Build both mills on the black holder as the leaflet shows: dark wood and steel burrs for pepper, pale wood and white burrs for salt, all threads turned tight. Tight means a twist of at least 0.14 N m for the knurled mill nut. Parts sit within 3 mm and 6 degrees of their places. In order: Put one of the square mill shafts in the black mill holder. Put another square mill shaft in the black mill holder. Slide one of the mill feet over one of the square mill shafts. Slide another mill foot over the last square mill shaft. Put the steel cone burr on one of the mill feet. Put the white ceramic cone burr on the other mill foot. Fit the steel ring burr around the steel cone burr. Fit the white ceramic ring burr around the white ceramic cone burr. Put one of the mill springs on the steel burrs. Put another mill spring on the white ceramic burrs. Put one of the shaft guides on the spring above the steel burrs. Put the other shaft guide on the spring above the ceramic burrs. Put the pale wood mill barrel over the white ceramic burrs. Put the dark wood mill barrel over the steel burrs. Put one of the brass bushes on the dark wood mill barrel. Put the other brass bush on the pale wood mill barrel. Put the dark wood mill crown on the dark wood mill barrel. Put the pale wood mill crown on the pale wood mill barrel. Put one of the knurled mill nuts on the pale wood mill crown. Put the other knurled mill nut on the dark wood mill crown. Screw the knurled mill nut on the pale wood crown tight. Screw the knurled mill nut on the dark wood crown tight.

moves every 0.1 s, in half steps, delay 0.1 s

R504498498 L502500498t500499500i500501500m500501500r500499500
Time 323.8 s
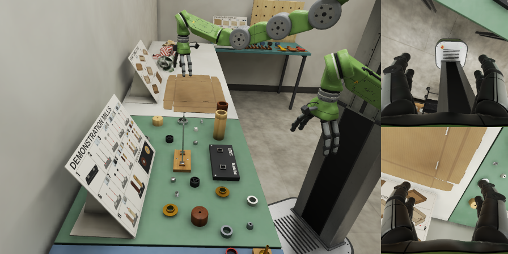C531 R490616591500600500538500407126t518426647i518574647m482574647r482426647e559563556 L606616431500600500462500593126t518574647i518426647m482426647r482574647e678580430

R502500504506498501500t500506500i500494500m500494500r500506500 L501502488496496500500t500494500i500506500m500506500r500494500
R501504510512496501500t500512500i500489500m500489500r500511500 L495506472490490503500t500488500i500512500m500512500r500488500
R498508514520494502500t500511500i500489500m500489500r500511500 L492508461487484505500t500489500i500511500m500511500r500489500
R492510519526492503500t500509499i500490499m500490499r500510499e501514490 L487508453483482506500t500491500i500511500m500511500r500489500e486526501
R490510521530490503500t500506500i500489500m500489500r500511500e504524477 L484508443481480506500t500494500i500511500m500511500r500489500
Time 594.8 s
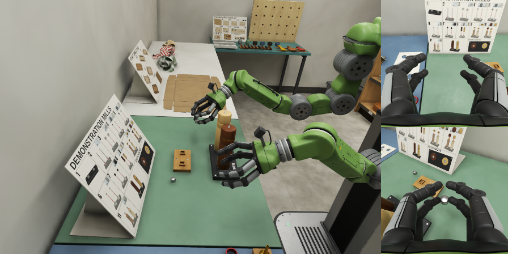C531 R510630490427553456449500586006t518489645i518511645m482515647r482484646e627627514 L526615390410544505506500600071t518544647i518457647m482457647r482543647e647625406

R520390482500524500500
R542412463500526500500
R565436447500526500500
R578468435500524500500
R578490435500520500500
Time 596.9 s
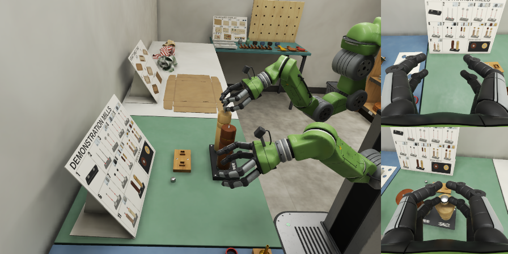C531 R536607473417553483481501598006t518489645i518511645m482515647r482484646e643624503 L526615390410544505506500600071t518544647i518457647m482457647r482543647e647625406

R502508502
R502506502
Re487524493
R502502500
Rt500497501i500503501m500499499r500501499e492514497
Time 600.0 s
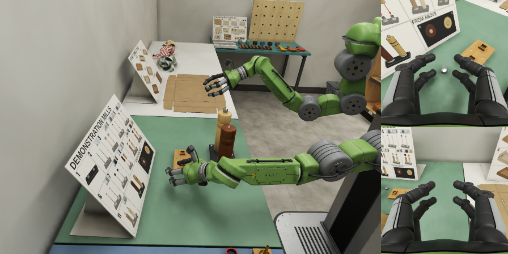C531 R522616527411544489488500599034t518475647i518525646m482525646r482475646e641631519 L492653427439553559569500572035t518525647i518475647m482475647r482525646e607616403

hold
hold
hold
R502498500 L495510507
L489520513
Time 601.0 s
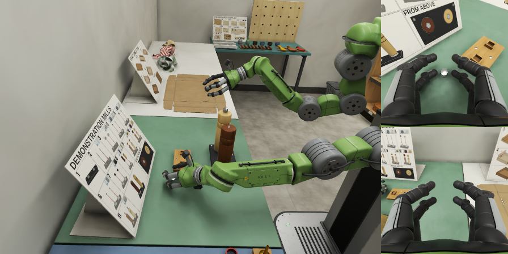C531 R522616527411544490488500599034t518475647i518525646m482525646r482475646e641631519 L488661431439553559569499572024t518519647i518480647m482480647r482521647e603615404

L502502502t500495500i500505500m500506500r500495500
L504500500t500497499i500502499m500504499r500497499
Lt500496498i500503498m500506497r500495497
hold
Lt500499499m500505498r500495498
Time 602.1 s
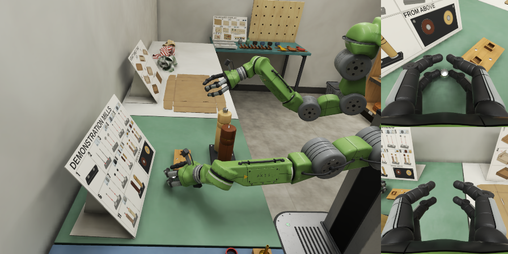C531 R522616527411544489488500599034t518475647i518525646m482525646r482475646e641631519 L488659431438553558568500573005t518510645i518489645m482484646r482516646e603615405

L538406514500480500500
L540404514500480500500
L540402516500480500500
L540402516500478500500
L540402516500478500500
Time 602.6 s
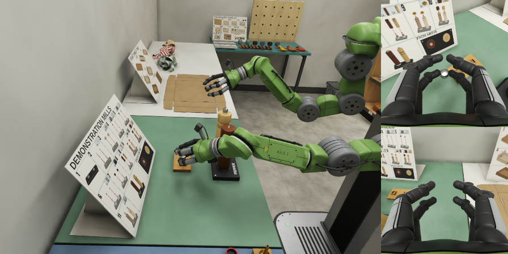C531 R523616527411544489488500599034t518475647i518525646m482525646r482475646e640632519 L497636434429553546555500584005t518510645i518489645m482484646r482516646e617616410

L542402516500478500500
L548406519500478500500
L557414522500476500500
L571432527500474500500
L582448531500474500500
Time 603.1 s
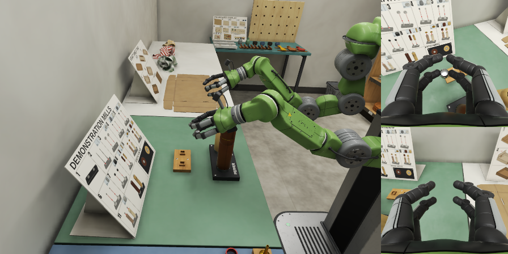C531 R522616527411544489488500599034t518475647i518525646m482525646r482475646e640632519 L509612438421553531537501593005t518510645i518489645m482484646r482516646e628612416

L588470533500476500500
R502498500 L584488531500480500500
L567500523500484498500
L546504515500490498500
L523504508
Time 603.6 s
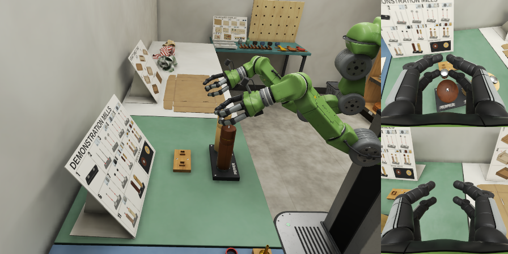C531 R523615528411544489488500599034t518475647i518525646m482525646r482475646e640632519 L529604446416553514517501598005t518510645i518489645m482484646r482516646e643615421

hold
L502498500
hold
L506498499
L518502498502500502500
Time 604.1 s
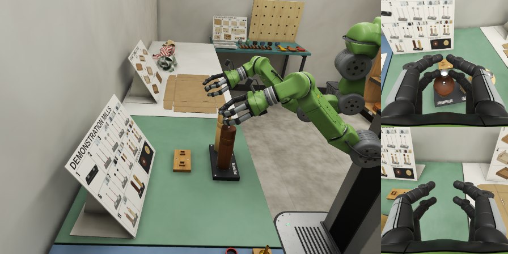C531 R522616528411544489488500599034t518475647i518525646m482525646r482475646e640632519 L532605447416553513516500599005t518510645i518489645m482485646r482516646e645616421

L528508495
L522510496
L510510497
L502510498
L500508498
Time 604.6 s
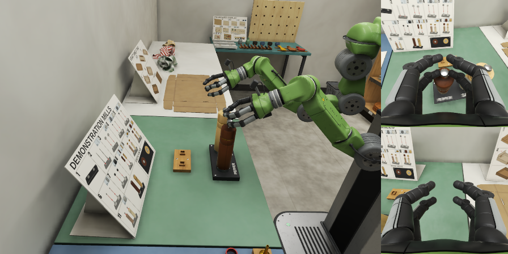C531 R523615528411544489488500599034t518475647i518525646m482525646r482475646e640632519 L536607446416552514516500599005t518510645i518489645m482485646r482516646e649619420

L502506500
L504506500
L504506500
hold
Lt500504501i500496501m500501499r500499499e471546507
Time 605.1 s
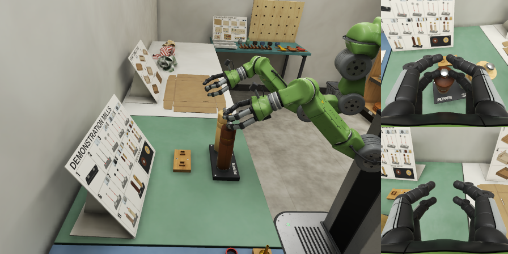C531 R522616528411544489488500599034t518475647i518525646m482525646r482475646e640632519 L536609446416552513516500599005t518510645i518489645m482484646r482516646e649620420

Lt500510502i500490502m500495500r500504500
Lt500513501i500487501m500491500r500508500
Lt500510501i500489501m500491501r500508501
L502498498r500506500
Lt500502500m500498500
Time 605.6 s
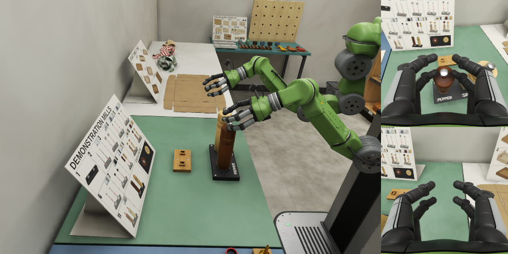C531 R522616528411544489488500599034t518475647i518525646m482525646r482475646e640632519 L535609446416553513516500599030t518523647i518477646m482477647r482523647e649621420

Li500499500r500501500
Le479534506
Le479534506
Le484524504
hold
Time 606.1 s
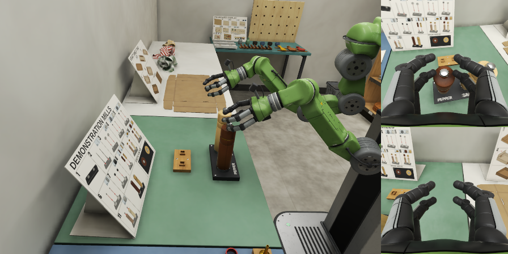C531 R522616528411544489488500599034t518475647i518525646m482525646r482475646e640632519 L535609446416552514516500599034t518525647i518475647m482475647r482525647e647624420

hold
hold
R502492500e498494500 L502492500e494500503
R502482500e498484500 L502482500e494490503
R502470500e498472500 L502470500e496476500
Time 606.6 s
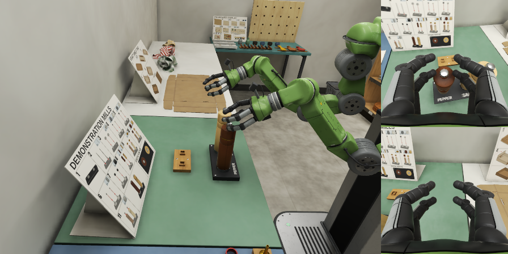C531 R522615528411544489488500599034t518475647i518525646m482525646r482475646e640632519 L535608446416552513516500599034t518525647i518475647m482475647r482525647e646624421

R502458498e496464500 L504460500e498464500
R504454498e496460500 L504454500e498460500
R504454498e496460500 L502456500e498460500
R502458500e498460500 L502458498e498462500
R502462500e498462500 L502462498e500464500
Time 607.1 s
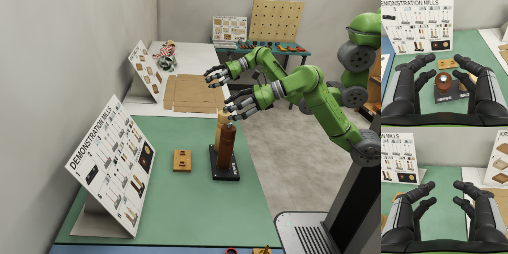C531 R522604527411544489488500599034t518475647i518525646m482525646r482475646e639623519 L535598446416552514516500599034t518525647i518475647m482475647r482525647e645616421

R502464500e500464500 L502464498e500464500
R502464500e500464500 L502464500e500464500
R502462500e500462500 L502462500e500464500
R502458500e498462500 L502460500e500462500
R502458498e498462500 L502460498e500462500
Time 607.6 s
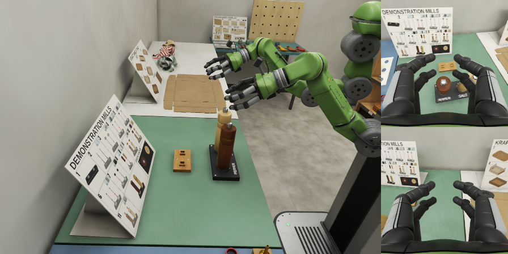C531 R522594528411544489488500599034t518475647i518525646m482525646r482475646e639613519 L535588446416552513516500599034t518525647i518475647m482475647r482525647e645606421

R502462498e500462500 L502462498e500464500
R502464498e500462500 L504462498e500464500
R504462500e500464500 L504462500e500464500
R504462500e500464500 L502464500e500464500
R502462500e498464500 L502462500e500464500
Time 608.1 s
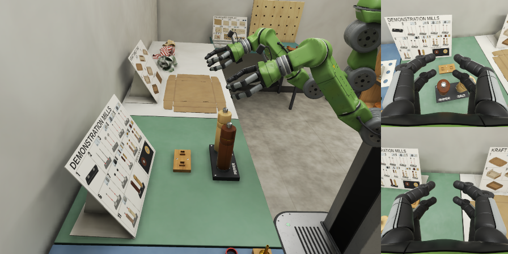C531 R522584528411544489488500599034t518475647i518525646m482525646r482475646e639603519 L535578446416552513516500599034t518525647i518475647m482475647r482525647e645596421

R502462500e498464500 L502462500e500464500
R502464498e498464500 L502464500e500466500
R502464498e500464500 L502464498e500466500
R502462498e498464500 L504462498e500464500
R504464500e500464500 L504464498e500466500
